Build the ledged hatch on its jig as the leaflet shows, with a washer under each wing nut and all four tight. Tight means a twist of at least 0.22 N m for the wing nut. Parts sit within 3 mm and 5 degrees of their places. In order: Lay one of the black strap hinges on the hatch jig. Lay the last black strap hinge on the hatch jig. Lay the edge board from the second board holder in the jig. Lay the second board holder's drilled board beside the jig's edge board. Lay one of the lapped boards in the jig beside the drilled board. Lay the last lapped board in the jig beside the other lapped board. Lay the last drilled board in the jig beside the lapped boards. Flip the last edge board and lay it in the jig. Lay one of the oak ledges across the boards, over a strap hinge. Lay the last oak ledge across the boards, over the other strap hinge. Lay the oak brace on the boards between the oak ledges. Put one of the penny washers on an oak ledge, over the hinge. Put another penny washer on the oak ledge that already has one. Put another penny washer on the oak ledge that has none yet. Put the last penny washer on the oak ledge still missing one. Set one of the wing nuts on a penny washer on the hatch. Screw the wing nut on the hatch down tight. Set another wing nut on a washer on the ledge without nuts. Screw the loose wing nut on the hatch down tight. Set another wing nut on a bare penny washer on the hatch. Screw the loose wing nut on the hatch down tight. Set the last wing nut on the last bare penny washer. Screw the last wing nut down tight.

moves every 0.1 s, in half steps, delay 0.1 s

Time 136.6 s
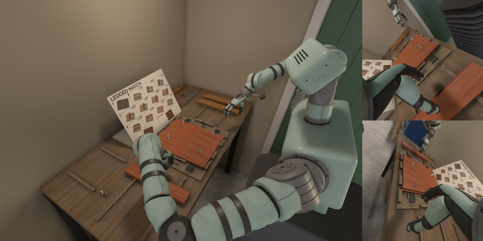C537 R575648460499600500405499469064t512501604i518577605m503578605e665581484 L487658374493599489451487414070t512502604i518420605m503420605e503616291

L492518481
hold
hold
hold
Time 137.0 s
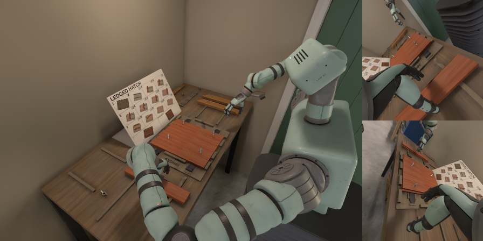C537 R575648461500600500405500469064t512501604i518577605m503578605e665581484 L483662366494599489451487414070t512502604i518420605m503420605e505617287

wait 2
L500498502
hold
L502496500
hold
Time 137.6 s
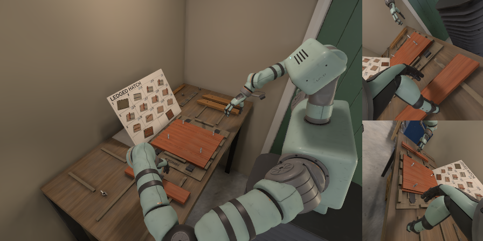C537 R575648460500600500405500469064t512501604i518577605m503578605e665581484 L483662367494599489451487414070t512502604i518420605m503420605e504617288

hold
L502514498502498500500
L502532500
L502534500
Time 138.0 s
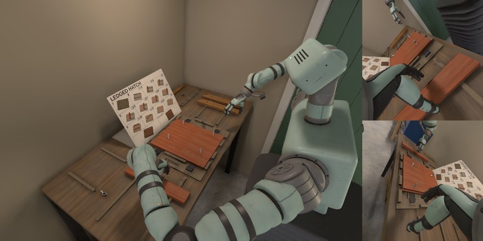C537 R575648460500600500405500469064t512501604i518577605m503578605e665581484 L483664367494599489451488413070t512502604i518420605m503420605e505618287

L502532498
L502526498
L502522498
L502510500
